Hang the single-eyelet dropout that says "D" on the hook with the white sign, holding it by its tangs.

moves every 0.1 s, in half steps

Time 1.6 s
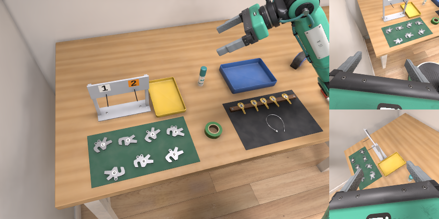C554 R544609394422562506515510598110e653640385 L437623267506568573597513480110e466635156

R502498498 L502498498
Re512482504
Re540454506
R502496498e552436505
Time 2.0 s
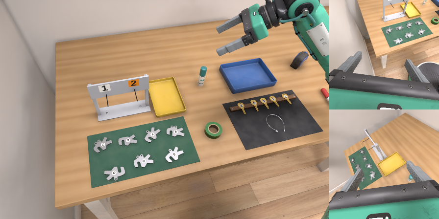C554 R544609394422562506515510598110e657635386 L437622267506568573597513480110e466635156

Re552434503
Re542436502
Re538442499
Re529448498
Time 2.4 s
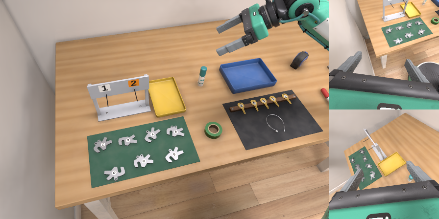C554 R544609394422562506515510598110e667621386 L437623267506568573597513480110e466635156

Re523454497
Re521458497
Re512464498
Re512468498
